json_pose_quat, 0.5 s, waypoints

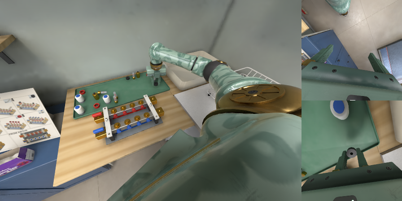R 478 -428 963, -1 -2 -100, -58 -81 2, 29. L 204 463 1123, 0 1 -100, -50 87 0, 110. Base. Head -42 50. Camera 109 -51 1410, 48 -43 -77, -67 -74 0
{"right": {"position": [0.478, -0.428, 0.963], "rotation": [0.012, 0.952, -0.305, -0.003], "gripper": 0.029}, "left": {"position": [0.204, 0.463, 1.123], "rotation": [0.003, -0.259, 0.966, 0.003], "gripper": 0.110}, "base": [0.000, 0.000, 0.000], "head": [-0.732, 0.872]}

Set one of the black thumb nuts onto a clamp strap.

{"right": {"position": [0.423, -0.354, 0.995], "rotation": [0.006, 0.994, 0.105, -0.010], "gripper": 0.025}}
